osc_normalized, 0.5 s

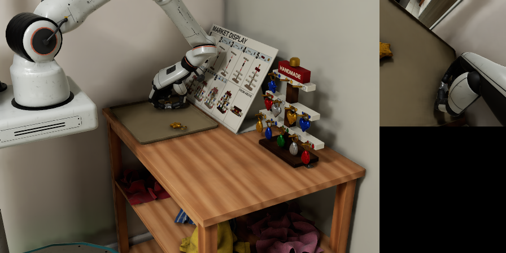R 558 258 6, 10 25 -96, -90 44 2, 10, tips 24 43 155, 25 87 158, 8 62 105, -14 57 94, -31 56 84. Camera -146 -1335 726, 41 81 -42, 89 -45 -1

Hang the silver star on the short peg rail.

[0.000, 0.000, 0.000, 0.000, 0.000, 0.000, 0.92, 0.000, 0.011, -0.005, 0.000, -0.011, 0.000, 0.004, -0.001, -0.046, 0.001, 0.002, -0.036, 0.000, 0.011, -0.037]
